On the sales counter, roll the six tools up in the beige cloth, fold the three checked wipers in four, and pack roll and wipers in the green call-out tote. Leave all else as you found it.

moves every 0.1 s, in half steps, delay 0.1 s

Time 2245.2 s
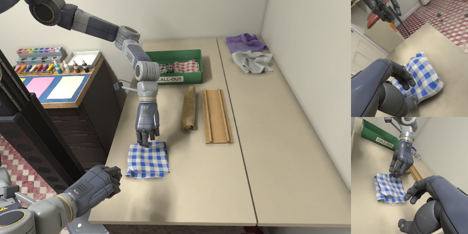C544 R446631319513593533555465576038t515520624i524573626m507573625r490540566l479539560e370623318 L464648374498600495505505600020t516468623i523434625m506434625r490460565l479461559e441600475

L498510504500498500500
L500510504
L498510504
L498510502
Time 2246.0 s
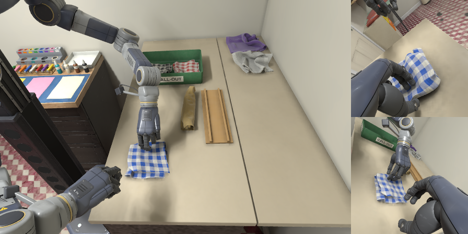C544 R446631319513593533555465576038t515520624i524573626m507573625r490540566l479539560e370623318 L464653374497600495504505600025t515473624i523433626m506433626r490460566l479461560e440602474

L500506502e500500500
L498508502
L498508502
L498508502
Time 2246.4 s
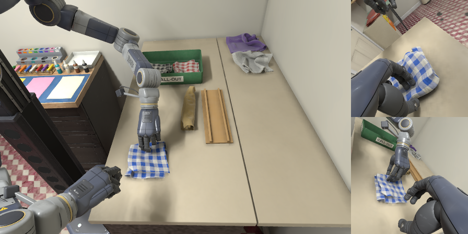C544 R446631319513593533555465576038t515520624i524573626m507573625r490540566l479539560e370623318 L464655374497600495504505600025t515473624i523433626m506433626r490460566l479461560e440602474

L498506502
L498504502
L498504502
hold
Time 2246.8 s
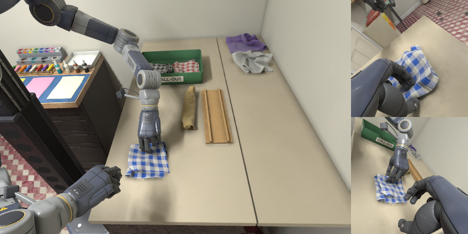C544 R446631319513593533555465576038t515520624i524573626m507573625r490540566l479539560e370623318 L464657374498600495504505600025t515473624i523433626m506433626r490460566l479461560e439603474

hold
L498500502
hold
L496502502
hold
L498502502
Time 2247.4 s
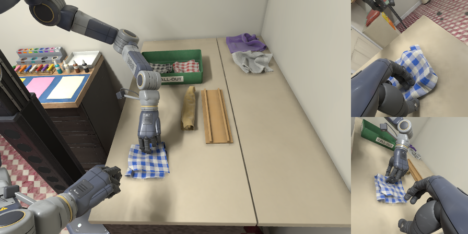C544 R446631319513593533555465576038t515520624i524573626m507573625r490540566l479539560e370623318 L464657374498600495504505600025t515473624i523433626m506434625r490460566l479461560e439603474

hold
L498502502i500500499
L498504502
hold
Li501500500
hold
Lm501499500
hold
Li500500501m500498500
hold
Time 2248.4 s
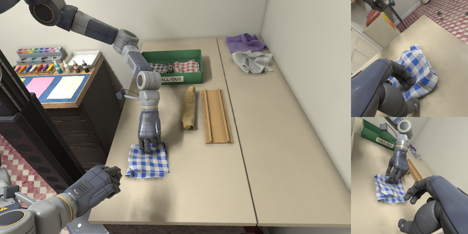C544 R446631319513593533555465576038t515520624i524573626m507573625r490540566l479539560e370623318 L464657374498600495504505600025t515473624i524433625m507433625r490460566l479461560e439603474

Lt500499500m500499501
Lt500495500i500506500m500503501
Lm500504501
Lt500495500i499507500m500505500
Lt500495500i499507500m500505500
Lt500495500i499507500m500505500
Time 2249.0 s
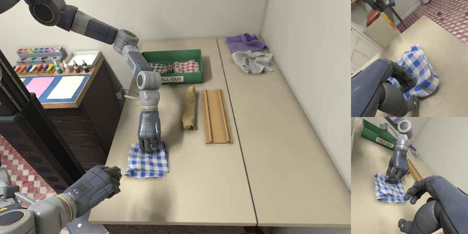C544 R446631319513593533555465576038t515520624i524573626m507573625r490540566l479539560e370623318 L464657374498600495504505600016t515469625i524438626m506437625r490460566l479461560e439603474

Lt500495500i500508499m500505500
Lt500494500i500504499m500505500
L498506504t500494500m500506500
Lt501493499m500506500
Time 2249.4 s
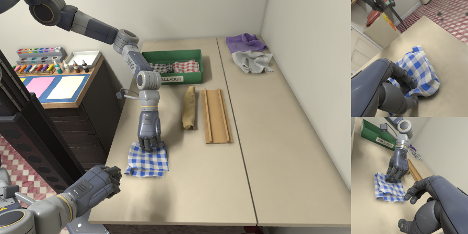C544 R446631319513593533555465576038t515520624i524573626m507573625r490540566l479539560e370623318 L464657374498600495504505600009t514466625i524442626m507442626r490460566l479461560e439603474

Lt501496499i499504499m500502499
Lt501488496i499508498m499506497r500500499l500500499
L498506504t502481494i498511497m499508496r500500497l500500497
Lt502478492i497512496m499511495l501500497
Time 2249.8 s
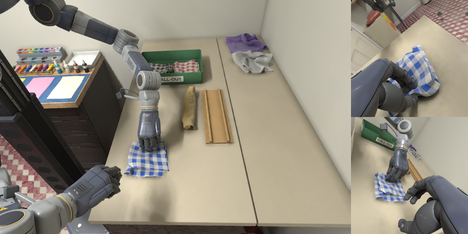C544 R446631319513593533555465576038t515520624i524573626m507573625r490540566l479539560e370623318 L464657374498600495504505600006t514465625i524444626m507443626r490460566l479461559e439603474

Li497511496r500500497
Lr500500497l501499497
hold
L498506506r500500497
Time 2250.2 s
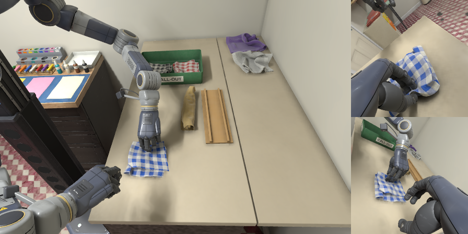C544 R446631319513593533555465576038t515520624i524573626m507573625r490540566l479539560e370623318 L464657374498600495504505600004t515463625i524445626m507444626r490460561l479460555e439603474

Lr500500497l500500498
L498506504l500500498
Lr500499497l500500498
Ll500499498
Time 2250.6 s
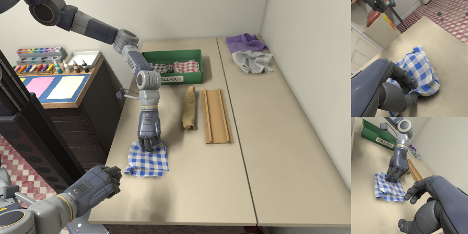C544 R446631319513593533555465576038t515520624i524573626m507573625r490540566l479539560e370623318 L464657374498600495504505600003t515463625i524445626m507444626r490459558l479460553e439603474

hold
L498504504r499499499
Lr499499499l500499499
L498506504
Lr500499499
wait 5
L498500504
L498502504
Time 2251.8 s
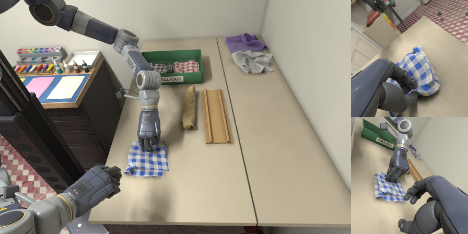C544 R446631319513593533555465576038t515520624i524573626m507573625r490540566l479539560e370623318 L464657374498600495504505600003t515462625i524445626m507444625r490457556l478458551e439603474

L500502504m499509496
L498500504
L498496504
L498494504
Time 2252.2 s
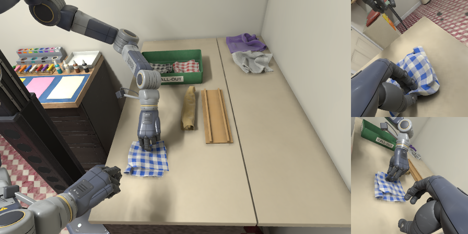C544 R446631319513593533555465576038t515520624i524573626m507573625r490540566l479539560e370623318 L464656374498600495504505600002t514462624i524446626m507444625r490457556l478458551e439603474

L498492502
L498490500500500498500
L498488500
L498488502
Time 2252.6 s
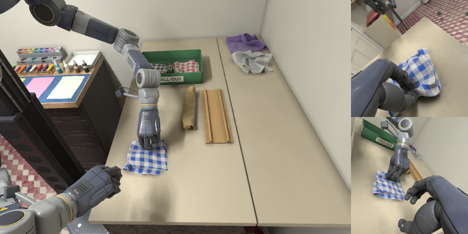C544 R446631319513593533555465576038t515520624i524573626m507573625r490540566l479539560e370623318 L464655374498600495504505600000t514461624i524447626m506445625r490457556l478458551e440603474

L498488502
L498488502
L498488502
L498486502500502500500
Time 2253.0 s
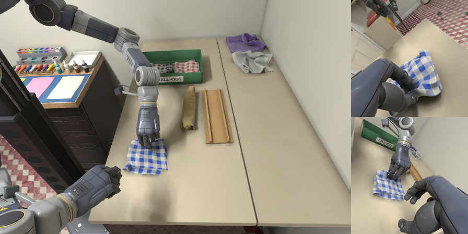C544 R446631319513593533555465576038t515520624i524573626m507573625r490540566l479539560e370623318 L464652374498600496504505600000t514461624i524447626m506445625r490457556l478458551e440601474

L498484502
L498484502
L498484502
L498484502
